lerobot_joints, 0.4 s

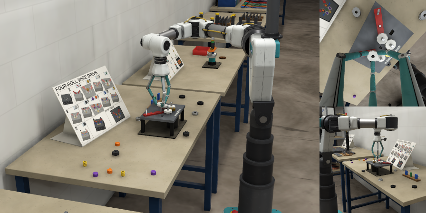R joints 92 47 -93 106 -91 87 68, 471 -147 141, 0 0 -100, -99 15 0, 31, tips 0 -21 199, 19 12 199, -19 11 199. Torso joints 366. Base. Camera 264 1995 927, 9 -93 -35, -100 -10 -1
{"j1.pos": 91.8, "j2.pos": 47.5, "j3.pos": -93.2, "j4.pos": 106.4, "j5.pos": -91.3, "j6.pos": 87.2, "j7.pos": 67.5, "grip.pos": 18, "thumb_x.pos": 0.0, "thumb_y.pos": -21.1, "thumb_z.pos": 199.1, "index_x.pos": 19.3, "index_y.pos": 11.6, "index_z.pos": 199.0, "middle_x.pos": -19.0, "middle_y.pos": 11.2, "middle_z.pos": 199.1, "t1.pos": 366.5, "forward.pos": 0.0, "left.pos": 0.0, "turn_left.pos": 0.0}

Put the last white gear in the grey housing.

{"j1.pos": 90.9, "j2.pos": 47.5, "j3.pos": -93.6, "j4.pos": 106.3, "j5.pos": -92.2, "j6.pos": 86.4, "j7.pos": 67.5, "grip.pos": 9, "thumb_x.pos": 0.0, "thumb_y.pos": -11.1, "thumb_z.pos": 196.6, "index_x.pos": 5.6, "index_y.pos": 3.8, "index_z.pos": 194.3, "middle_x.pos": -5.1, "middle_y.pos": 3.2, "middle_z.pos": 194.1, "t1.pos": 366.5, "forward.pos": 0.0, "left.pos": 0.1, "turn_left.pos": 0.0}
